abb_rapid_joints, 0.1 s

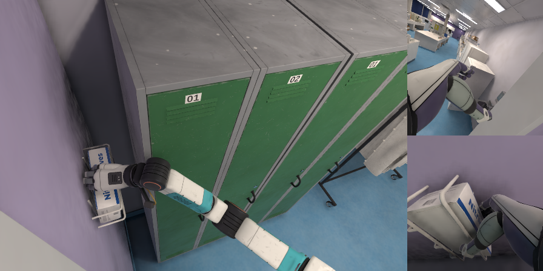R joints 69 20 -21 72 36 -71 -35, 750 -212 1415, 55 -24 -80, 69 67 27, 79, tips 15 -5 122, 21 90 122, 3 86 124, -13 88 119, -27 78 107. L joints 118 47 -35 110 55 -115 111, 396 256 1796, 82 -46 -33, -53 -84 -14, 93, tips 15 10 122, 21 -103 119, 4 -105 123, -13 -106 119, -28 -102 98. Torso joints 639. Camera 396 29 2143, 16 -61 -78, -91 -39 12
T_ROB_R: MoveAbsJ [69.3,20.4,-21.5,72.3,35.5,-71.3,-34.7], vmax, fine, tool0;
T_ROB_R: g_MoveTo 78.6;
T_ROB_R: Set_thumb [14.5,-5.5,121.6];
T_ROB_R: Set_index [20.7,90.1,122.4];
T_ROB_R: Set_middle [3.4,86.0,123.8];
T_ROB_R: Set_ring [-12.8,88.3,119.4];
T_ROB_R: Set_little [-27.2,78.5,106.9];
T_ROB_L: MoveAbsJ [117.6,47.3,-34.9,110.0,55.2,-115.2,111.3], vmax, fine, tool0;
T_ROB_L: g_MoveTo 93.1;
T_ROB_L: Set_thumb [15.0,9.7,122.0];
T_ROB_L: Set_index [21.3,-103.4,119.1];
T_ROB_L: Set_middle [4.0,-104.9,122.9];
T_ROB_L: Set_ring [-12.6,-105.6,119.4];
T_ROB_L: Set_little [-28.4,-101.5,98.4];
Set_torso [638.9];

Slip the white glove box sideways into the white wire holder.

T_ROB_R: MoveAbsJ [70.0,20.9,-21.5,75.2,35.5,-74.7,-33.2], vmax, fine, tool0;
T_ROB_R: g_MoveTo 74.7;
T_ROB_R: Set_thumb [14.8,-5.7,121.5];
T_ROB_R: Set_index [21.7,85.2,123.3];
T_ROB_R: Set_middle [3.9,82.2,122.8];
T_ROB_R: Set_ring [-12.6,85.5,119.5];
T_ROB_R: Set_little [-27.1,79.0,106.8];
T_ROB_L: MoveAbsJ [118.0,47.2,-34.8,110.2,55.4,-115.6,111.4], vmax, fine, tool0;
